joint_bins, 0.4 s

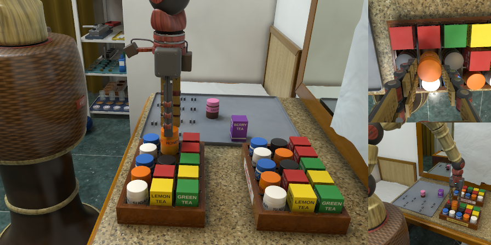R joints 26 20 37 88 0 34 -31, 535 -244 135, 0 0 -100, 10 -100 0, 39. Torso joints 266. Base. Camera 658 -889 459, -12 89 -44, 99 15 2

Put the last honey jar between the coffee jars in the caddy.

128 139 133 123 128 117 128 72 128 128 128 128
